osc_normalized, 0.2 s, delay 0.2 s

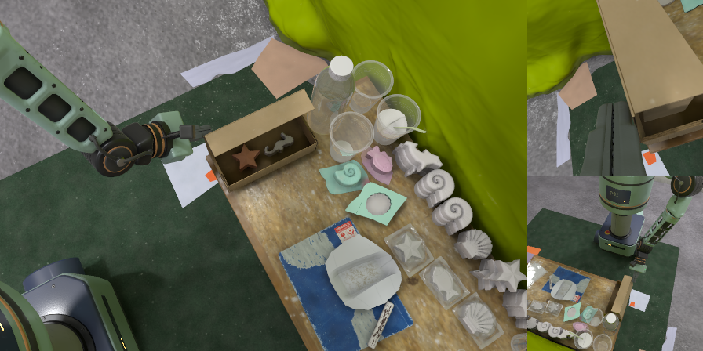R 534 238 120, 81 2 -59, -14 -97 -21, 0. Camera 463 -105 903, 14 25 -96, 88 -48 0

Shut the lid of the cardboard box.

[0.069, -0.120, -0.067, 0.000, 0.016, 0.001, 0.97]
